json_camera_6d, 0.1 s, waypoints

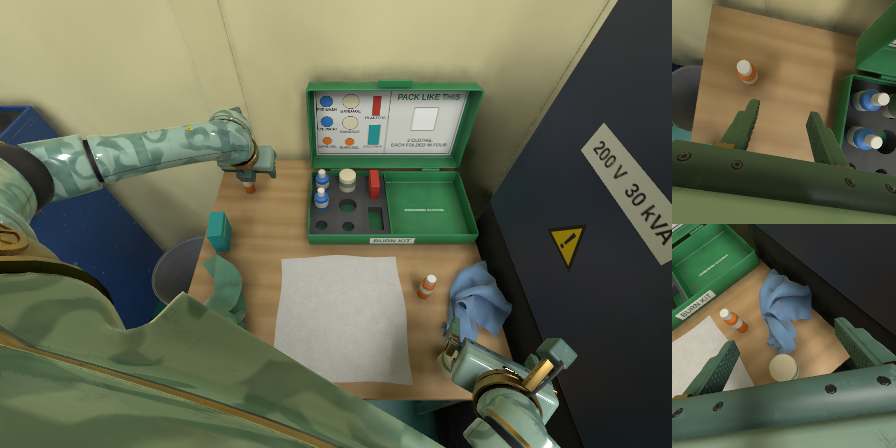R 247 190 484, 36 -14 92, 87 40 -28, 110. L -186 -125 742, 2 13 99, 100 4 -2, 55. Base. Head 29 54. Camera 662, 0 -58 -81
{"right": {"position": [0.247, 0.190, 0.484], "rotation": [0.330, -0.906, -0.263, 0.872, 0.400, -0.283], "gripper": 0.110}, "left": {"position": [-0.186, -0.125, 0.742], "rotation": [0.042, -0.991, 0.127, 0.999, 0.039, -0.021], "gripper": 0.055}, "base": [0.000, 0.000, 0.000], "head": [0.501, 0.949]}

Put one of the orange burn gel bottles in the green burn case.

{"right": {"position": [0.247, 0.191, 0.485], "rotation": [0.330, -0.906, -0.267, 0.871, 0.400, -0.284], "gripper": 0.110}, "left": {"position": [-0.211, -0.132, 0.745], "rotation": [0.030, -0.992, 0.126, 0.999, 0.028, -0.017], "gripper": 0.055}, "base": [0.000, 0.000, 0.000], "head": [0.498, 0.949]}
